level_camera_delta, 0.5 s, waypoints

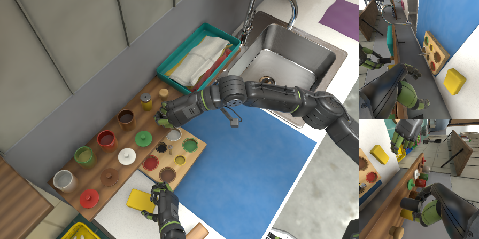R -41 716 417, -59 62 52, -66 0 -75, 28, tips 15 26 124, 23 70 125, 6 68 125, -10 43 56, -22 42 51. L -86 872 188, -72 61 33, -42 0 -91, 65, tips 15 -7 125, 24 -86 126, 7 -86 125, -10 -40 66, -21 -39 59. Base. Camera 1038, 0 88 48, 100 0 0

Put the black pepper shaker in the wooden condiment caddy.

R531502465500498500485t501512497i499493498m500494498r500500500l500500500 L500500500500500500501t500500500i500500500m500500500r500500500l500500500 B500500500
